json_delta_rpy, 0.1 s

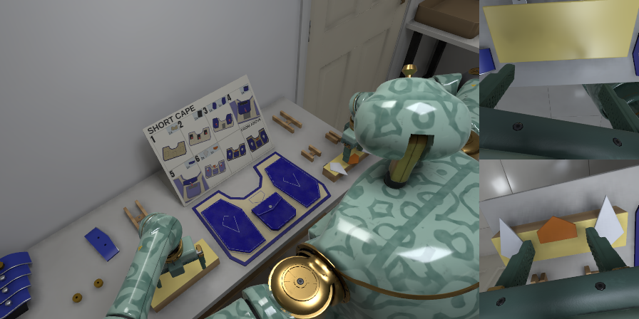R 363 -336 876, 0 0 -100, -2 100 0, 68. L 371 358 915, -1 0 -100, -27 -96 0, 110. Base. Camera -51 420 1746, 56 -38 -74, -63 -78 -8

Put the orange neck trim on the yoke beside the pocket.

{}
